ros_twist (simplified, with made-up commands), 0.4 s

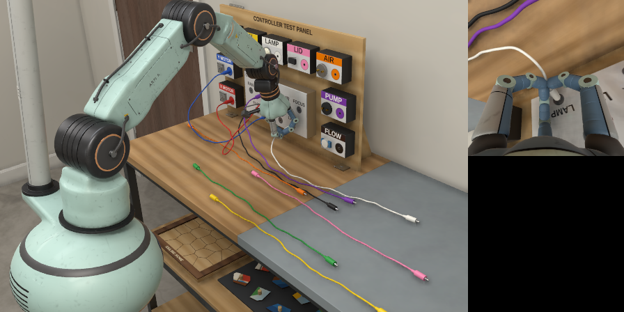R 650 144 69, 29 0 -96, 84 47 26, 0, tips 0 -6 132, 8 6 132, -8 1 132. Base. Camera -428 -1063 828, 53 72 -45, 79 -62 -7

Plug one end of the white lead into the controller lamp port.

twist: {linear: {x: 0.021, y: -0.007, z: 0.018}, angular: {x: 0.14, y: -0.26, z: -0.41}}
gripper: {position: 0.003}
thumb: {thumb_x: 0.000, thumb_y: 0.013, thumb_z: -0.010}
index: {index_x: -0.016, index_y: -0.009, index_z: -0.016}
middle: {middle_x: 0.015, middle_y: -0.009, middle_z: -0.017}
cmd_vel: {linear: {x: 0.000, y: 0.000}, angular: {z: 0.000}}
